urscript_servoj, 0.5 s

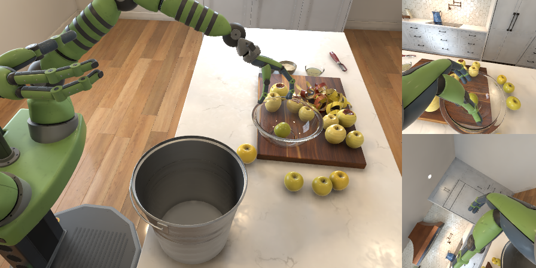R joints -12 -30 8 133 43 -24 33, 490 -214 614, 79 61 10, 60 -79 5, 118, tips 15 -28 141, 23 110 144, 6 110 144. L joints 7 41 0 73 9 20 11, 857 272 195, 22 -54 -82, -93 -37 0, 88, tips 15 11 143, 23 -93 144, 6 -92 144. Torso joints 528. Camera 743 -626 857, -11 72 -69, 99 14 -2
servoj([-0.2103, -0.5323, 0.1325, 2.3250, 0.7582, -0.4217, 0.5686]) # right
rq_move(0) # right
set_thumb([0.015, -0.028, 0.141]) # right
set_index([0.023, 0.110, 0.144]) # right
set_middle([0.006, 0.110, 0.144]) # right
servoj([0.1224, 0.7121, 0.0047, 1.2690, 0.1631, 0.3417, 0.1879]) # left
rq_move(65) # left
set_thumb([0.015, 0.011, 0.143]) # left
set_index([0.023, -0.093, 0.144]) # left
set_middle([0.006, -0.092, 0.144]) # left
set_torso([0.528])

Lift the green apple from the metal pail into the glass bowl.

servoj([-0.2101, -0.5292, 0.1321, 2.3235, 0.7578, -0.4224, 0.5689]) # right
servoj([0.0684, 0.4854, -0.0206, 1.5840, 0.1569, 0.2571, 0.2205]) # left
rq_move(63) # left
